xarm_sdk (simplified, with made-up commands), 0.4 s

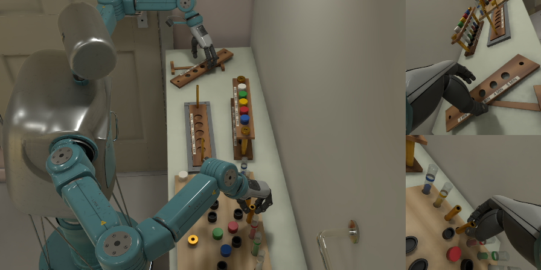R 559 -291 80, 0 0 -100, 98 20 -1, 10, tips 14 34 123, 21 59 126, 4 58 124. L 485 424 49, 0 -1 -100, -61 79 0, 68, tips 15 -5 124, 21 -88 126, 4 -88 125. Base. Camera 367 -965 1066, 6 70 -72, 100 -8 0
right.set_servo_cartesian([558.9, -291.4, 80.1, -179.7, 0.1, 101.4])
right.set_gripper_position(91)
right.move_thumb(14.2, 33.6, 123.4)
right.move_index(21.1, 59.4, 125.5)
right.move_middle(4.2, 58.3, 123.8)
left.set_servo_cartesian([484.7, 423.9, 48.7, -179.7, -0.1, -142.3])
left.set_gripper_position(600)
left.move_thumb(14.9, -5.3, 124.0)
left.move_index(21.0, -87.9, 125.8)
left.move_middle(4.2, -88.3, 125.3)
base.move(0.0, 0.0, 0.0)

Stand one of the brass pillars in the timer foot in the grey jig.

right.set_servo_cartesian([557.0, -279.0, 156.6, -179.8, 0.1, 101.4])
right.set_gripper_position(0)
right.move_thumb(17.4, 46.4, 119.5)
right.move_index(20.4, 47.5, 121.6)
right.move_middle(4.0, 56.2, 123.0)
left.set_servo_cartesian([484.5, 424.0, 48.5, -179.7, -0.2, -142.3])
left.set_gripper_position(597)
left.move_index(21.0, -87.4, 125.8)
left.move_middle(4.2, -88.1, 125.3)
base.move(-0.1, 0.1, 0.0)
